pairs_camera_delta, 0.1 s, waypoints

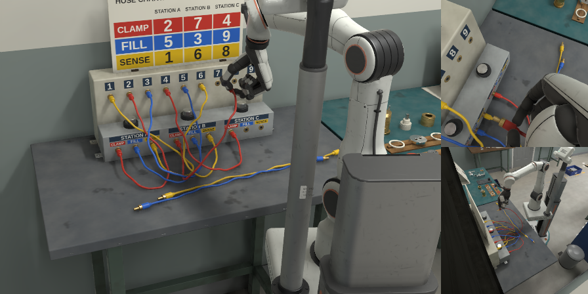R 27 -162 1718, -69 59 42, 71 42 56, 0, tips 25 52 154, 26 81 156, 9 64 89, -14 61 79, -31 59 72. Base. Camera 926, 2 -87 -49

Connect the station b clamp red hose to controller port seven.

position x=-1 y=+0 z=+33 rotation rx=+1.2 ry=-1.5 rz=-2.9 thumb thumb_x=+2 thumb_y=+16 thumb_z=-8 index index_x=+3 index_y=-15 index_z=-7 middle middle_x=+0 middle_y=+0 middle_z=+0 ring ring_x=+0 ring_y=+0 ring_z=+0 little little_x=+1 little_y=+0 little_z=+0 | base forward=+0 left=+0 turn_left=+0.0
